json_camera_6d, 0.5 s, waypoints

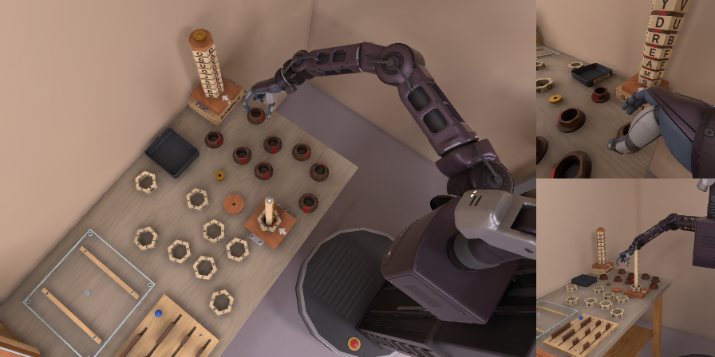R -31 -198 1136, -21 76 61, -93 -36 12, 52, tips 13 7 105, 20 72 105, 5 72 105, -8 34 56, -18 33 50. Base. Camera 1083, 0 -32 -95
{"arm": {"position": [-0.031, -0.198, 1.136], "rotation": [-0.311, 0.537, -0.784, -0.926, -0.357, 0.123], "gripper": 0.052, "thumb": [0.013, 0.007, 0.105], "index": [0.020, 0.072, 0.105], "middle": [0.005, 0.072, 0.105], "ring": [-0.008, 0.034, 0.056], "little": [-0.018, 0.033, 0.050]}, "base": [0.000, 0.000, 0.000]}

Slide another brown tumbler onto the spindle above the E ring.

{"arm": {"position": [-0.035, -0.213, 1.157], "rotation": [-0.300, 0.538, -0.788, -0.930, -0.348, 0.117], "gripper": 0.053, "thumb": [0.013, 0.007, 0.105], "index": [0.020, 0.072, 0.105], "middle": [0.005, 0.072, 0.105], "ring": [-0.008, 0.034, 0.055], "little": [-0.018, 0.033, 0.050]}, "base": [0.000, 0.000, 0.000]}
